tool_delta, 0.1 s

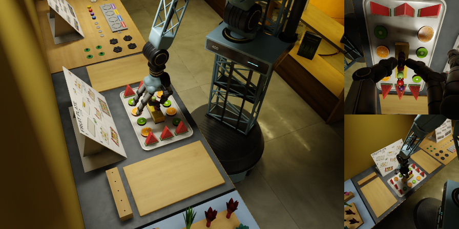R -63 983 946, 0 100 2, -92 1 -38, 15, tips 0 -21 176, 30 105 171, 0 18 178, -30 105 171. Base. Camera 1129, 0 75 66, 100 0 0

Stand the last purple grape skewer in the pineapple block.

R500500506500500500485t500504499i500500500m500494498r500500500 B500500500
